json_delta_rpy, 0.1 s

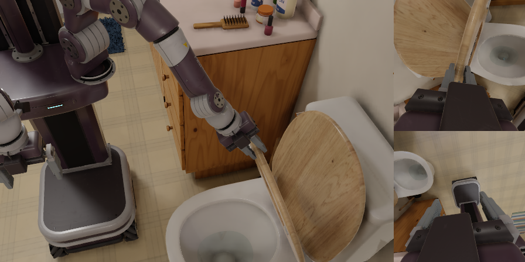R 411 45 947, 0 0 -100, 0 -100 0, 94. L 393 590 847, 19 60 -78, 7 -80 -59, 24. Camera 895 293 1604, -62 16 -77, 24 97 1

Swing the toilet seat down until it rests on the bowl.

{"left": {"position": {"x": 0.2, "y": -22.0, "z": -10.0}, "rotation": {"roll": 0.2, "pitch": 0.3, "yaw": -0.4}, "grip": 0.23}}
